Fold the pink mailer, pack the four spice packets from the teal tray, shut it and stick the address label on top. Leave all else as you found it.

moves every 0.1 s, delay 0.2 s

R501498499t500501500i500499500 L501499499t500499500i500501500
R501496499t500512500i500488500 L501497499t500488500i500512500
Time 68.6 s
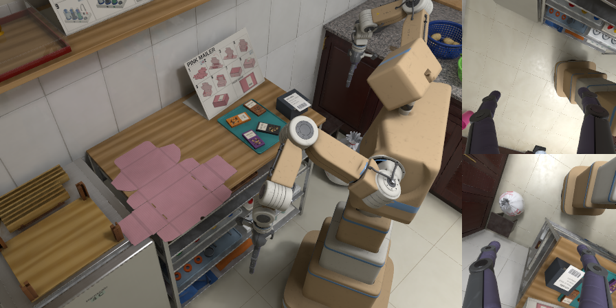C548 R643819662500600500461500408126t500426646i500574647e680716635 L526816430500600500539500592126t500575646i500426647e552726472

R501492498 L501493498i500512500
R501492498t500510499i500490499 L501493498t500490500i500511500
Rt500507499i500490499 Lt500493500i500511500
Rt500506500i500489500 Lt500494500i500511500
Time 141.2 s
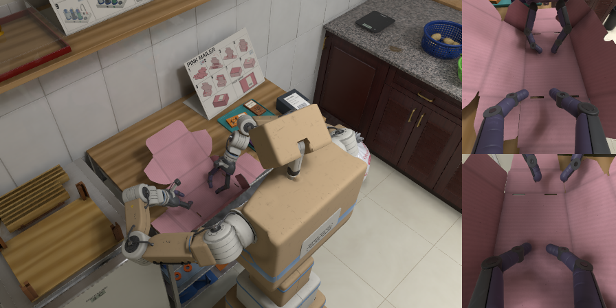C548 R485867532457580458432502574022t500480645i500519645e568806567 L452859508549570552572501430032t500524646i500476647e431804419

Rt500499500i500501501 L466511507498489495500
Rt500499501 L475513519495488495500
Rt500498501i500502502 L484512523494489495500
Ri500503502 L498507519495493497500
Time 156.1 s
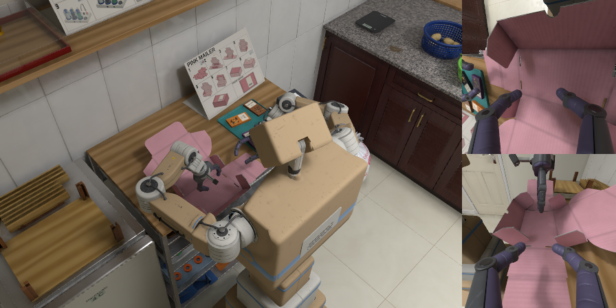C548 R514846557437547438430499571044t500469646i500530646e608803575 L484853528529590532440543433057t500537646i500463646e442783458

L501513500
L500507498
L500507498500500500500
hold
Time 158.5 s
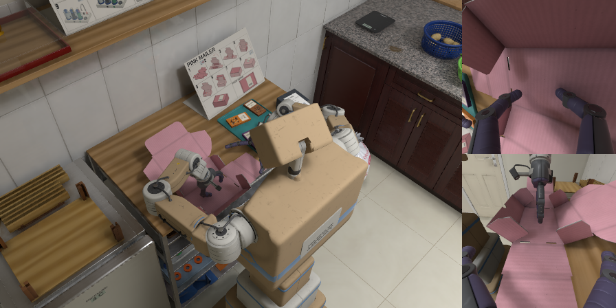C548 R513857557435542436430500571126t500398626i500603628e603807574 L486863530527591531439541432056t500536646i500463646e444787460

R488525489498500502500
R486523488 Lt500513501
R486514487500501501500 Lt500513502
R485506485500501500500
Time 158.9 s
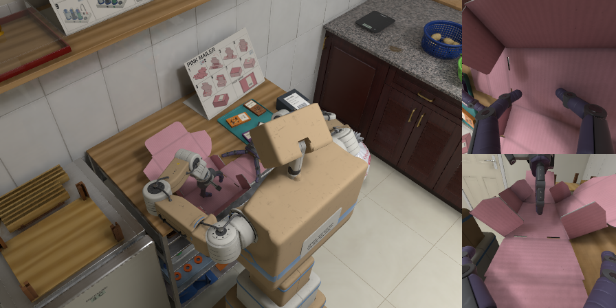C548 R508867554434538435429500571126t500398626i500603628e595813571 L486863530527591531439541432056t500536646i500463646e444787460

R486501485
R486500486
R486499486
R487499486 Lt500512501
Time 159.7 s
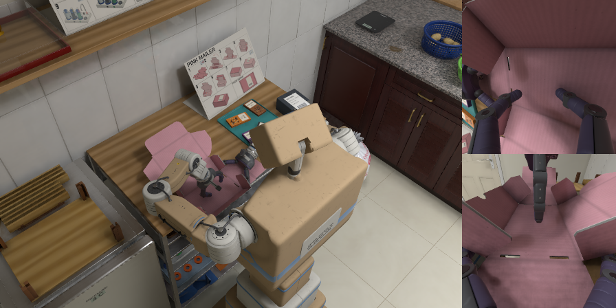C548 R498869544434538435430500571126t500398626i500603628e591817567 L486863530527591531439541432056t500536646i500463646e444787460

R499489497
R499489497t500501500
Lt500511502
R499496498i500499501
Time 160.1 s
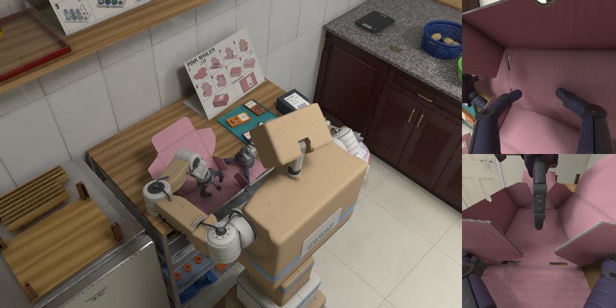C548 R498865543434537435430500572126t500398626i500603628e592817567 L486863530527591531439541432056t500536646i500463646e444787460

hold
Ri500498501
Rt500499500
Rt500503503i500495504
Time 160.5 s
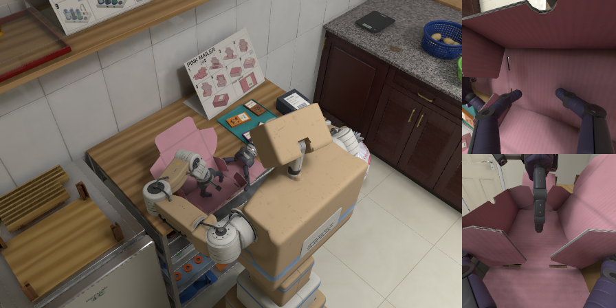C548 R498865543434537435430500572126t500399626i500602629e592817568 L486863530527591531439541432056t500536646i500463646e444787460

R501496498t500511508i500488509e501496503
R502493498t500518512i500478514
R503491498t500518511i500474515
R502490498t500516509i500476512
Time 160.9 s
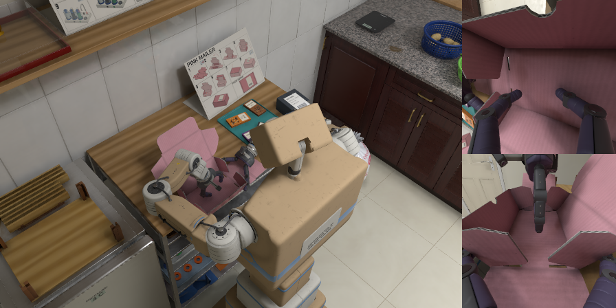C548 R499864544434537435430500572126t500406632i500595634e594816568 L486863530527591531439541432056t500536646i500463646e444787460

R501489497t500517509i500475508
R501488496t500510506i500488504 Lt500511501
R499488495t500512507i500491504
R497488494t500507505i500494504
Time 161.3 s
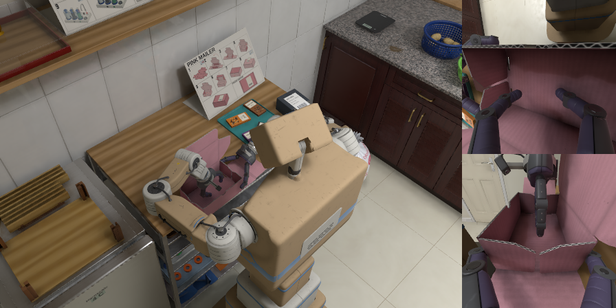C548 R500860543434538435430500572126t500420641i500577643e596815569 L486863530527591531439541432056t500536646i500463646e444787460

R495489493t500505503i500495503
R493490492t500503502i500495503
Rt500502502i500495503 Lt500509502
R495495494t500502501i500495503 L501504497
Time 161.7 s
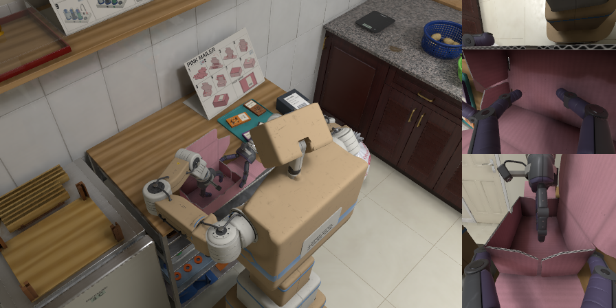C548 R499857542434538435430501572126t500420642i500582641e596815569 L485863530527591531439541432058t500538645i500463646e444787460

Ri500495503 L501494498t500508502
Rt500503502 L500480497t500507502
Rt500502501 L496464493502500498500t500503501
L490451487502500498500t500495499
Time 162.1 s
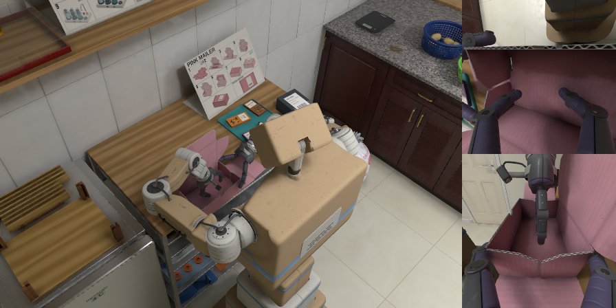C548 R497856541434537435430500571126t500419642i500582642e595815569 L485860530528591531439542432065t500545647i500463646e443785460

Ri500498501 L480444478502500498500t500493499
L470443469503500497500t500494499e472470462
L460450459505500495500
L453463452507500493500
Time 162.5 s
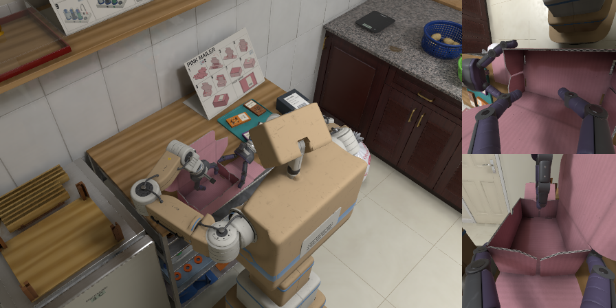C548 R498856541434537435430500571126t500419642i500581642e596815569 L478838522530589535441546434059t500539646i500463646e434774449

L448481448509501491500t500499500
L446495445510501489500
L444503442511500488500
L447506445511499488500
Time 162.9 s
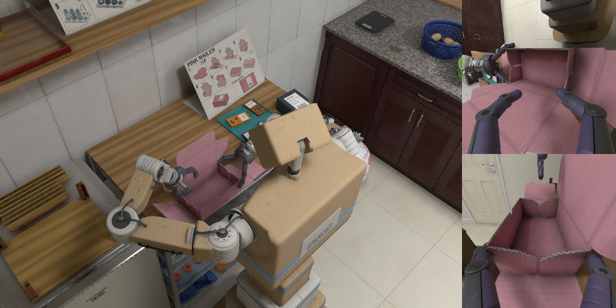C548 R497856541434537435430500571126t500419642i500581642e596815569 L457829502540580545447560440057t500537646i500463646e425776416

L457513452509494483500
L470522462505489478500
L484528473502486476500
L494531480500485474500
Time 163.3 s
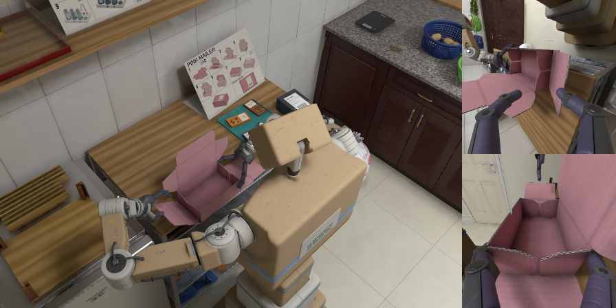C548 R497856541434538435430500571126t500419642i500581642e596815569 L439834482553562559469578446057t500537646i500463646e428782391

L500534485498485474500
L503538489498485475500e507523495
L509538498499489483500e504521502
L514535506499494490500e503522509
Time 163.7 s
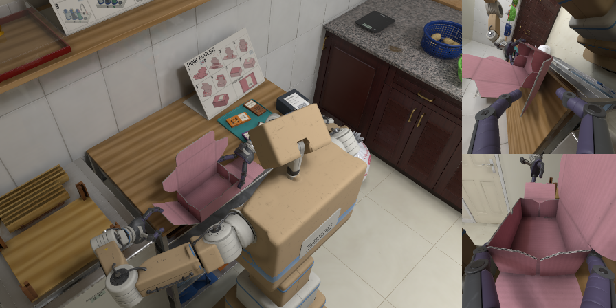C548 R497856541434538435430500571126t500419642i500581642e596815569 L437848475558542570511581443057t500537646i500463646e431790385

L513523508499497496500
L511512507i500510502
Li500517502
Li500521502
